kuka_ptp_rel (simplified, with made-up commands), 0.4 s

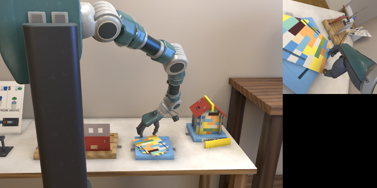R joints 26 64 -79 49 -18 55 22, 361 -460 45, 30 2 -95, 6 100 4, 56, tips 15 11 124, 24 82 125, 6 82 125, -10 40 66, -21 39 60. Torso joints 891. Base. Camera -742 30 673, 88 -36 -32, -38 -93 1

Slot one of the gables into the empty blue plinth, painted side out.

PTP_REL {A1 -6.36, A2 3.66, A3 3.08, A4 5.32, A5 7.93, A6 -7.07, A7 -0.39}
GRIP(56.5)
SET_thumb({thumb_x 0.4, thumb_y -0.4, thumb_z 1.0})
